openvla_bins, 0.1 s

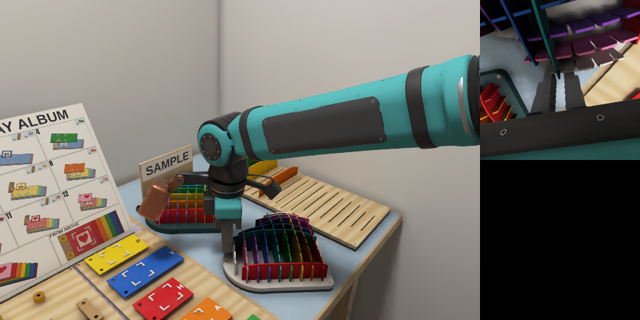R -26 166 712, -2 90 43, 7 43 -90, 12. Base. Camera 482, 3 -90 -44

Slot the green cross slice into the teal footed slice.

128 124 126 128 128 128 28 128 128 128
